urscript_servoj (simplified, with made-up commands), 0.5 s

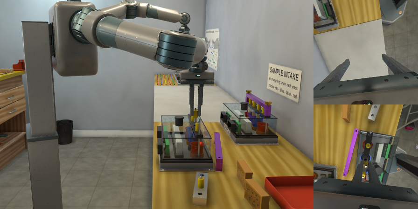R joints 60 71 -67 127 79 -91 -13, 449 -381 185, 0 0 -100, -92 39 0, 17. L joints 111 28 -123 67 116 -78 93, 750 275 327, 0 0 -100, -89 46 0, 128. Torso joints 864. Base. Camera -163 -1388 483, 39 89 -22, 92 -40 0
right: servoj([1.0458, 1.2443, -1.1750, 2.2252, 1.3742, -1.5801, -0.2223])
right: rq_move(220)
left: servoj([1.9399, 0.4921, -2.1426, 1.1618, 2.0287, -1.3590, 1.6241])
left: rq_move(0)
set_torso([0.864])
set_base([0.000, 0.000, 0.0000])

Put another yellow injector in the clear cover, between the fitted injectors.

right: servoj([1.0344, 1.2427, -1.1803, 2.2160, 1.3615, -1.5661, -0.2205])
right: rq_move(254)
left: servoj([1.9387, 0.4909, -2.1423, 1.1588, 2.0293, -1.3597, 1.6227])
set_base([0.000, 0.000, 0.0001])
